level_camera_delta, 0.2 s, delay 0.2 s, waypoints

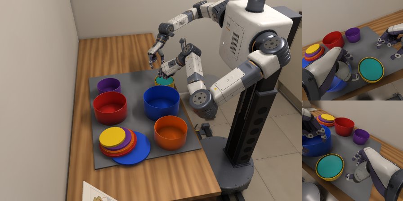R 28 806 1291, 18 92 -35, -91 2 -41, 34, tips 15 13 125, 15 81 125, 6 44 75, -10 40 66, -21 39 59. L 76 781 1147, -6 93 37, 98 -2 21, 34, tips 15 -13 124, 15 -81 125, 6 -43 75, -9 -40 66, -22 -39 60. Base. Camera 935, -1 64 77, 100 1 0

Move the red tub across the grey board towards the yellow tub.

R444505442500501501503t500498500i500502500m500500500r500501500l499500499 L446500434503505500504t500504500i500496500m500500500r500500500l500500500 B500500500
